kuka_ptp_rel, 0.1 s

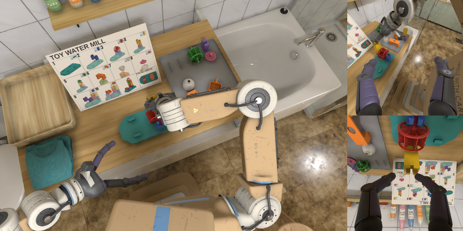R joints 123 19 -108 111 -72 -10 90, 487 -151 1065, 58 2 -82, -3 100 0, 43, tips 0 -30 146, 0 30 147. L joints 98 32 -40 144 -74 5 -115, 275 16 1215, 25 -82 -52, -89 -40 21, 126, tips 0 75 146, 0 -74 147. Torso joints 506. Base. Camera 141 -80 1880, 30 -12 -95, -37 -93 0

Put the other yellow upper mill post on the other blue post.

R: PTP_REL {A1 0.13, A2 5.54, A3 -0.26, A4 3.68, A5 0.87, A6 -1.36, A7 -3.78}
R: GRIP(31.4)
R: SET_thumb({thumb_x 0.0, thumb_y 3.8, thumb_z -0.9})
R: SET_index({index_x 0.0, index_y -5.0, index_z -1.2})
